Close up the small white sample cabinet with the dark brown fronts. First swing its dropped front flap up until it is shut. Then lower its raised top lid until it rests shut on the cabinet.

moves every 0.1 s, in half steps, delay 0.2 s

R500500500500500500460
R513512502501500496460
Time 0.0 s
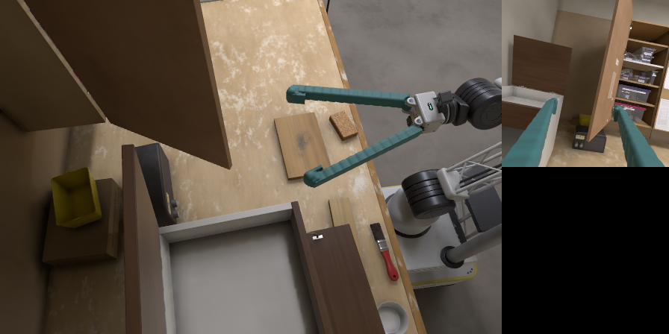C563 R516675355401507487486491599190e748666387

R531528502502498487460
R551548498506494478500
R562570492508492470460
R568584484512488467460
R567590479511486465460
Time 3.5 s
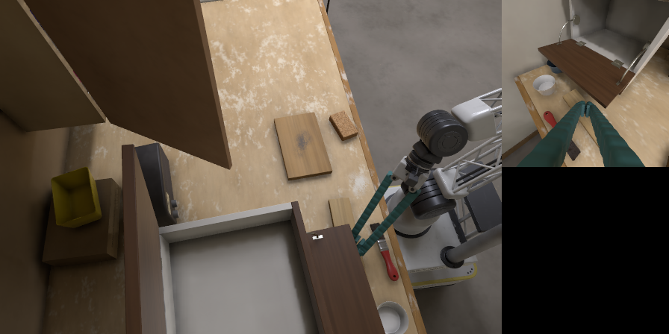C563 R566773314462580454423501564000e728654390

R500434498499504506500
R500422500501504506500
R492414500502502508500
R477412498502502508500
R466410494502504508500
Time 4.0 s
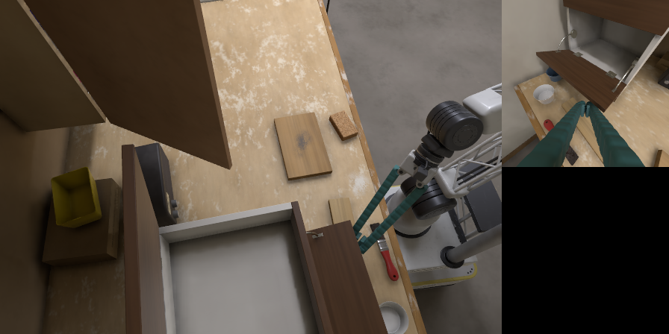C563 R564759314457579455426498567000e730656395

R458412492502504508500
R451416491500504508500
R447420490500504510500
R441426489502504510500
R436432488502504510500
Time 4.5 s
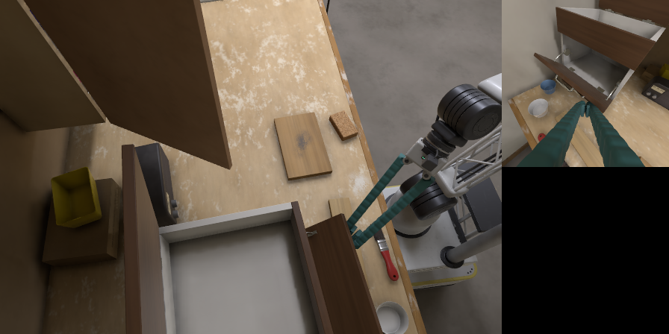C563 R554737312451576458429492570000e727656401

R430440487502506510500
R428446488502506512500
R435458489500504512500
R447470490500502510500
R460480494502502508500
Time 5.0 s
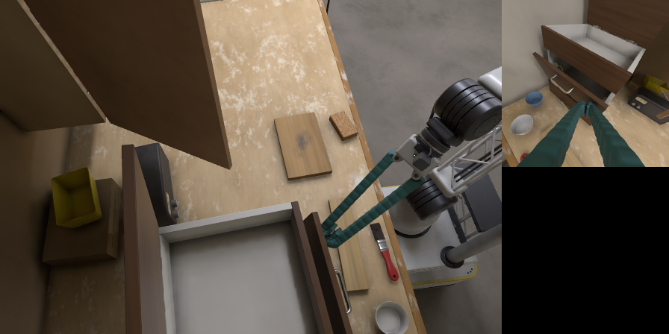C563 R535721308443573463434485573000e712649402

R466488494
R475492495501502504500
R479494496
hold
R496500501
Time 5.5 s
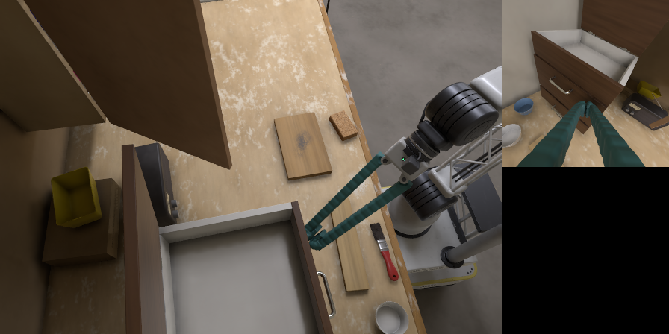C563 R527717307439571465436482574000e706647400

hold
hold
R511476502498500500500
R521448504
R532418506496500501500
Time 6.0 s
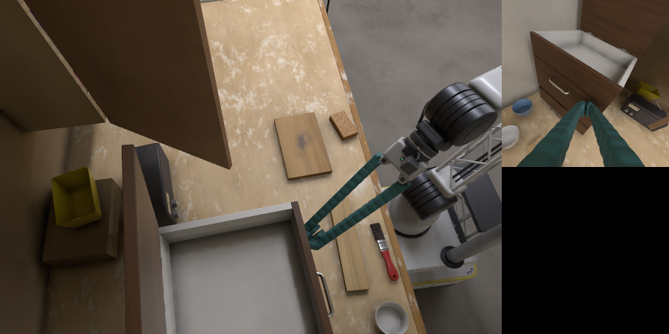C563 R526717307439571464436482574000e706647400

R529402504496500503500
R525392505496500503500
R515390503496500503500
R502388500496500503500
R489388498496500503500
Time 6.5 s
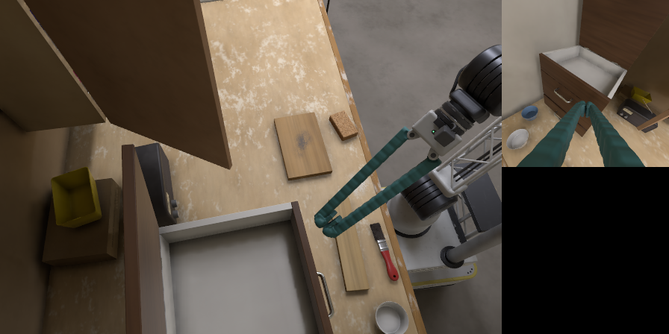C563 R534690308438569462436483575000e711649403

R474392493497502505500
R464392491497502505500
R451396489497502505500
R442402487497502507500
R436404486497502507500
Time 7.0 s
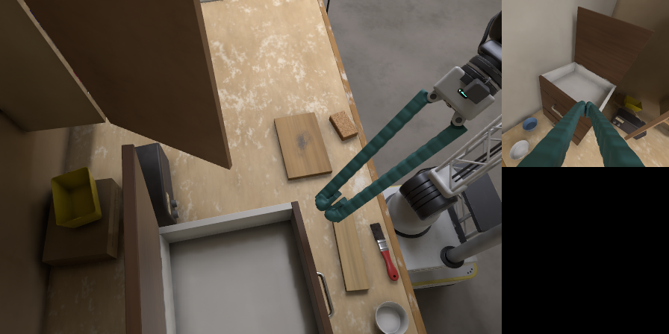C563 R528663307436567462437483576000e704646399

R434408485497502507500
R426412484498504509500
R426412486496504509500
R424414485496502509500
R419416483494502511500
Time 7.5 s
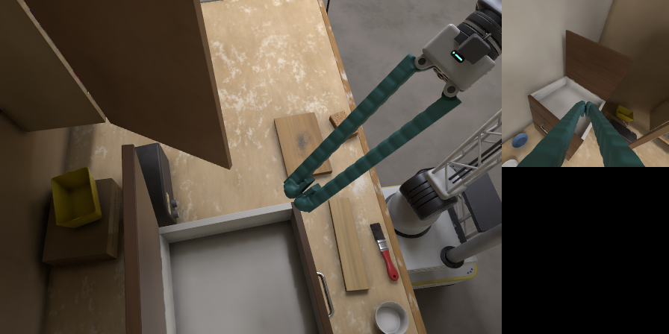C563 R511638304433564463439482578000e684639388

R421416483494502511500
R419416483494504513500
R415418482494504513500
R417418482493502514500
R413422483493502514500
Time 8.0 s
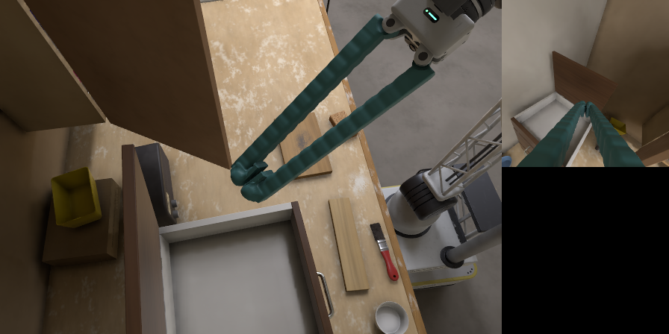C563 R491615299428558462442481579000e661636378

R411424483493502514500
R406432480493502514500
R400442479494502513500
R395460476496502511500
R389482475498502509500
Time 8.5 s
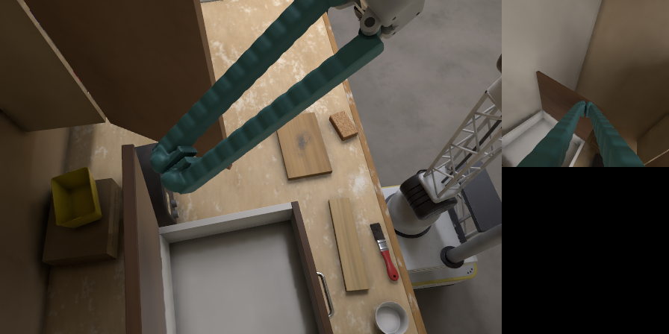C563 R466594294423550460445480581000e629637365

R394510478499502506500
R406532480502500502500
R432538485502500500500
R453536489502500500500
R483516497502500500500
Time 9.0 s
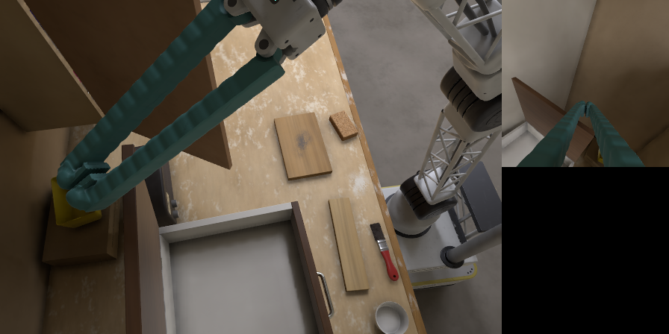C563 R443597289422549461446478581000e607641358

hold
hold
hold
hold
hold
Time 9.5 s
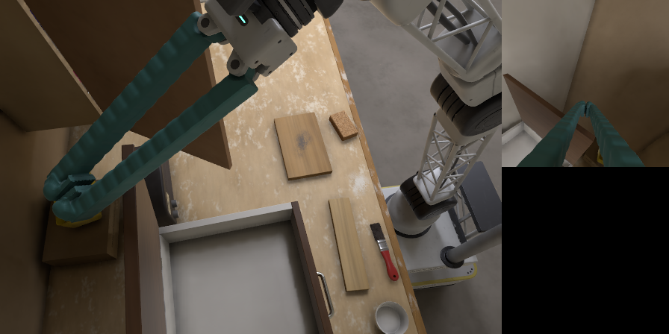C563 R439600288422550462446478581000e602643356

R519506504
R538514507502498498500
R557514509502498498500
R557524509503498495500
R569528511503496493500
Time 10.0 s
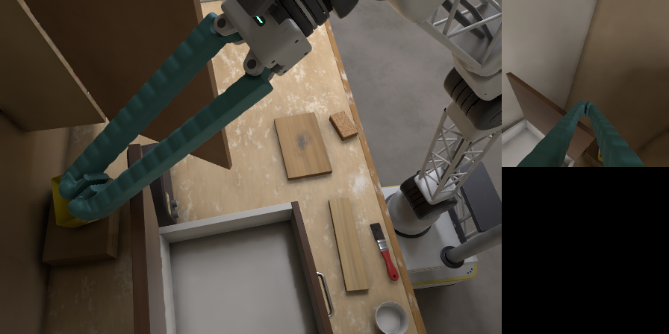C563 R444601289423551462445478581000e608641358

R578530515505496493500
R589536517505494493500
R597540517504494491500
R598544519504494491500
R595550518506494491500
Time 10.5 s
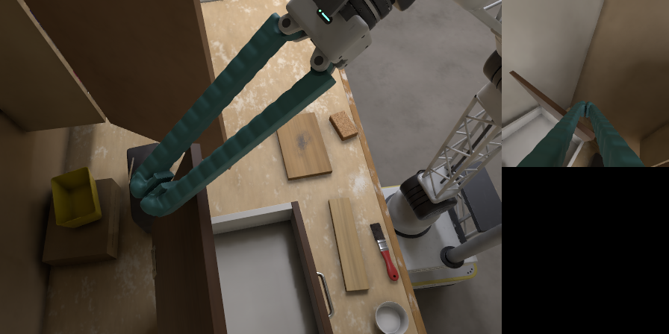C563 R464609292427556460441479578000e628637365

R591556517506494491500
R584562514506494491500
R578570515506494489500
R576574515506494489500
R570578515504494491500
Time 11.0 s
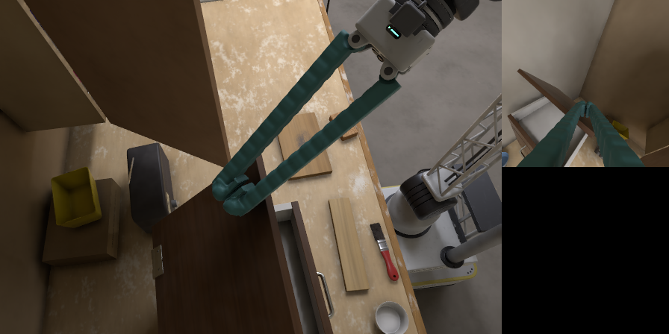C563 R488624297433562459436479574000e654635375

R568580513504494491500
R562584512506494491500
R557590509506494491500
R549592509505494493500
R540592508503494493500
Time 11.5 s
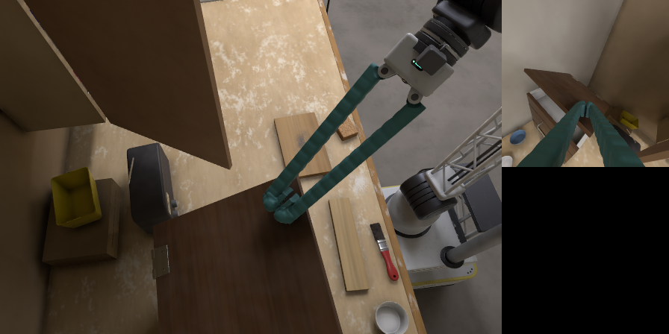C563 R508649301439567458431481570000e679638383

R530582506503494495500
R521570504503494495500
R515556501
R507546503503498495500
R504534501
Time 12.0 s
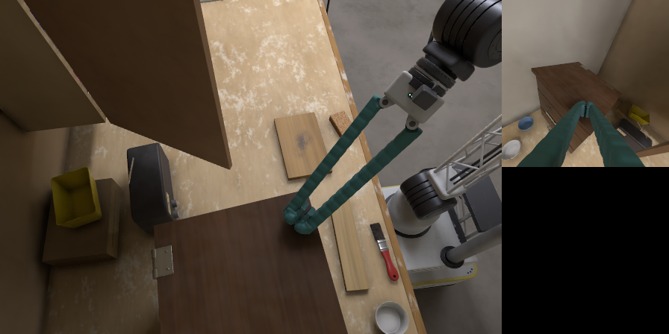C563 R515669302443569456427482566000e690640386

R502528502
R504524501
R502520502502498500500
hold
R500512500
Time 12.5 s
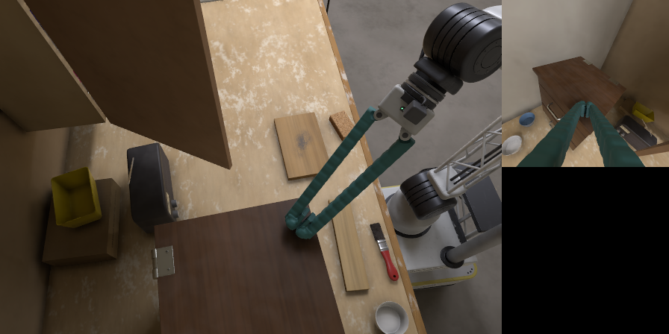C563 R516676302444570456426482565000e691641387

hold
hold
R505490503500500500540
R510466508500500500540
R519438515500500500540
R524426520500500500540
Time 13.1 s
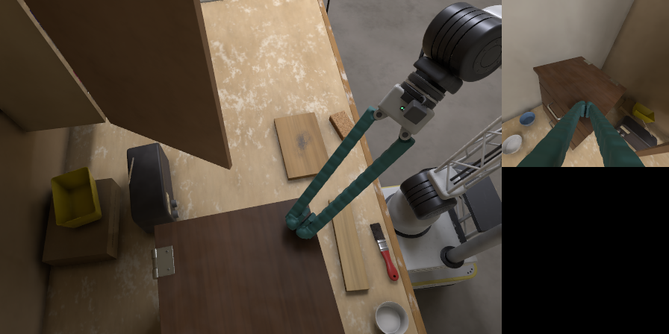C563 R516675302444571456426482565000e691641386

R531422524500500500540
R536424528500500500540
R538432529500500500540
R538440529500500500540
R531454524500500500540
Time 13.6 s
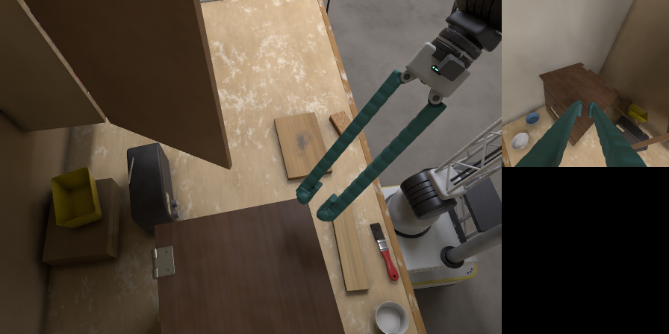C563 R524657308444570456426482565025e693641385

R522468518502500500540
R510486510502500500540
R503496504500500500540
R500500500500500500540
R500500500500500500540
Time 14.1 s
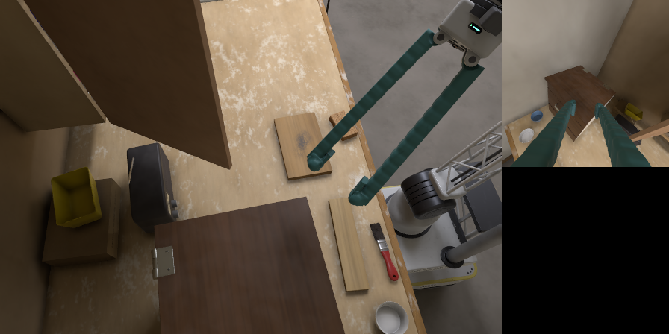C563 R531646314444571456426482565075e695642383

R498500500500500500540
R498502500500500500540
R500502500500500500540
R500500500500500500540
R500498500500500500540
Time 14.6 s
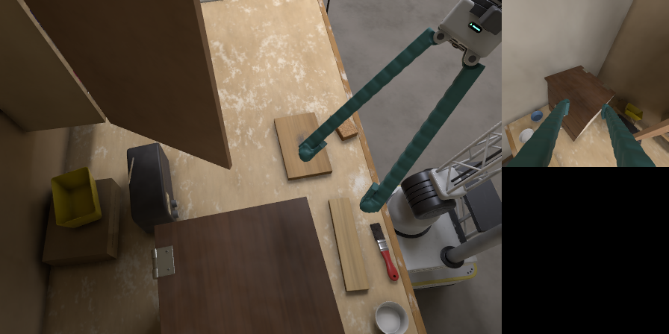C563 R531646314444571456426482565120e695642383

R500500500500500500540
R500500500500500500540
R500500500500500500539
hold
hold
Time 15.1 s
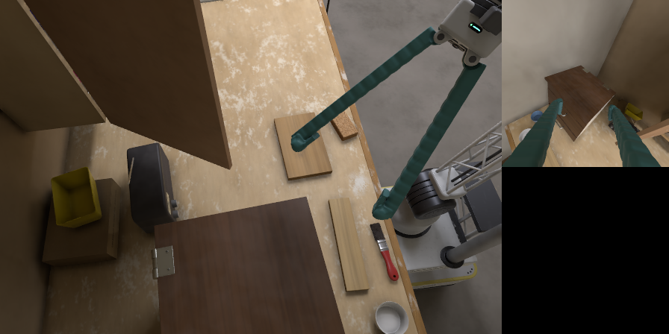C563 R531646314444570456426482565160e695642383

hold
hold
hold
hold
hold
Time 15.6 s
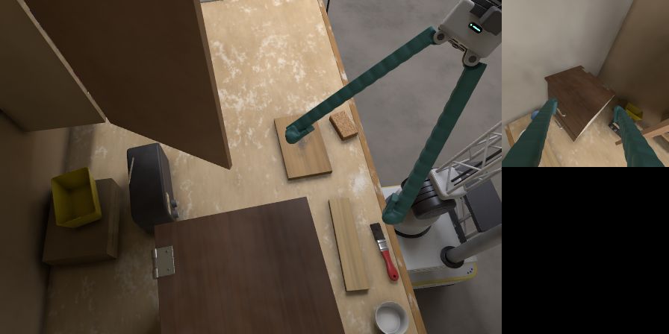C563 R531646314444570456426482565190e695642383

done
